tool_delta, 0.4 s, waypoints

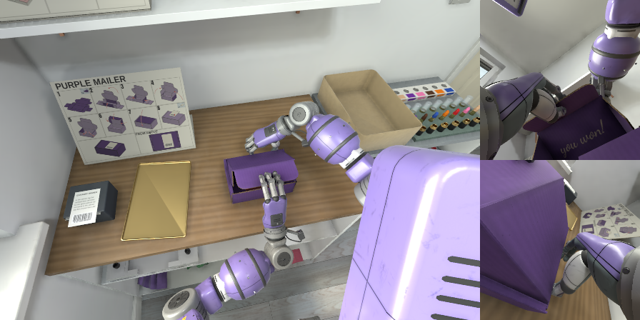R 81 685 515, -3 98 17, -99 -1 -14, 62, tips 14 8 124, 19 85 125, 4 86 126, -12 86 122. L 88 596 354, -21 -10 97, -2 100 10, 0, tips 17 -43 122, 29 -55 125, 5 -55 127, -12 -55 123. Base. Camera 1548, 0 82 57, 100 0 0

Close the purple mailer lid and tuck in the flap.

R504501500500500498502t508499500i506501500m500500500r500501500 L501505520495499500500t502474486i490520491m500513493r501508497 B500500500
